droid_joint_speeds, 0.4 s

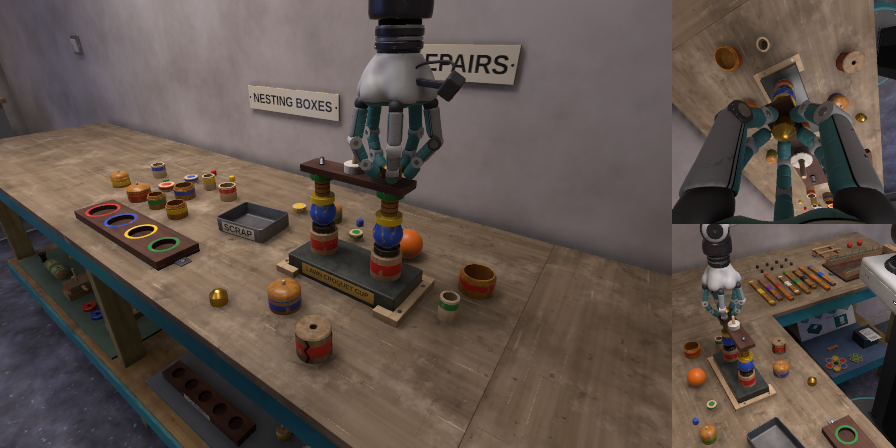R joints 6 31 97 -1 51 -120, 617 -57 220, 1 -1 -100, -42 91 -1, 34, tips 0 -25 147, 24 -8 146, 15 20 147, -15 20 147, -24 -8 147. Torso joints 786. Base. Camera 232 -396 387, 57 69 -45, 77 -64 -1

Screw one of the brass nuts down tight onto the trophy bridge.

[0.01, 0.00, 0.00, 0.02, 0.00, -1.85, 0.78, 0.000, 0.000, 0.000, 0.000, 0.000, 0.000, 0.000, 0.000, 0.000, 0.000, 0.000, 0.000, 0.000, 0.000, 0.000, 0.000, 0.000, 0.000, 0.000]
